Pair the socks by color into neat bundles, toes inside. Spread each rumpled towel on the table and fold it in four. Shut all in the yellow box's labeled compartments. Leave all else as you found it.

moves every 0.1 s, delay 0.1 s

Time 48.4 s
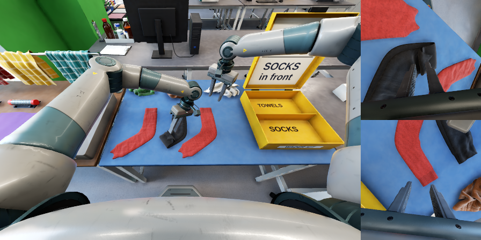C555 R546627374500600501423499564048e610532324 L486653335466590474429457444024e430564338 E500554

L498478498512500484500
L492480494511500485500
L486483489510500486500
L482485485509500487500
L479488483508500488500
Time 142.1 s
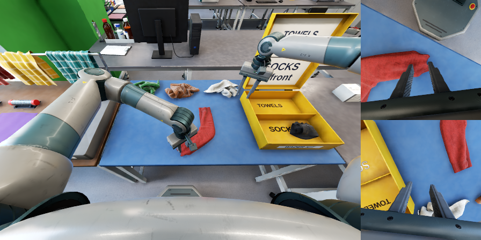C555 R585625377500600500413500549046e633541308 L501659309504600503420505441038e419577335 E500554

L499517499e499511497
L499509499e500506498
hold
hold
hold
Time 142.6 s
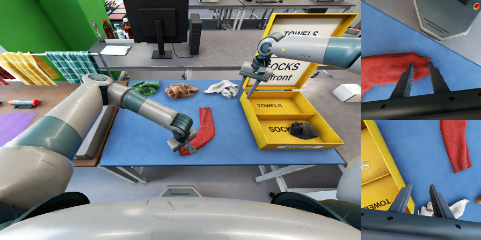C555 R585625377500600500413500549046e633541308 L500664309504600503420506440038e419580335 E500554

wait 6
L499500499
L499502499
L499503499
L499503500
L499502500
L499502500
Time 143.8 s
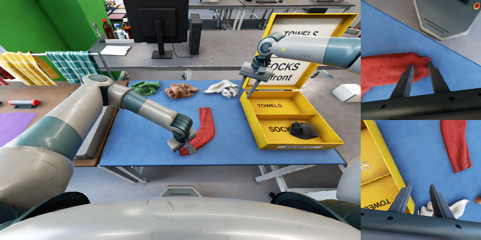C555 R585625377500600500413500549046e633541308 L500665310504600503420506440038e419580334 E500554

L499503499
L499503499
L500503499
L500502499
L500502499
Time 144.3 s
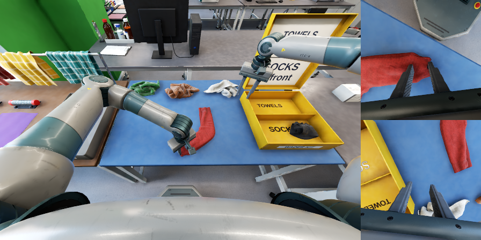C555 R585625377500600500413500549046e633541308 L501667310504600503420506440038e419581334 E500554

L499502499
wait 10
L499502499500500500492
hold
L499501499500500500492
hold
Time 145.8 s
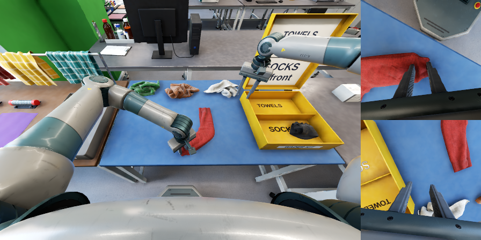C555 R585625377500600500413500549046e633541308 L501667310504600503420506440023e419581334 E500554

L499502499500500500492
hold
L499502498500500500493
hold
L498502498500500500497
